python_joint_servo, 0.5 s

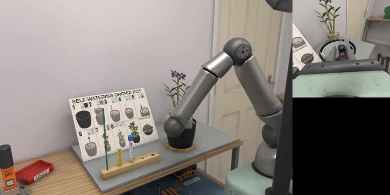R joints -59 25 3 121 -65 93 -31, 379 206 179, 62 -76 -20, -77 -63 1, 32. Torso joints 504. Base. Camera -411 906 562, 82 -51 -25, -54 -84 -2
arm.servo_j([-1.035, 0.435, 0.051, 2.118, -1.142, 1.629, -0.538])
arm.gripper.move(0.032)
torso.move(0.504)
base.move(0.000, 0.000, 0.000)

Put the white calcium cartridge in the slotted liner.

arm.servo_j([-1.057, 0.339, 0.106, 2.041, -0.955, 1.681, -0.607])
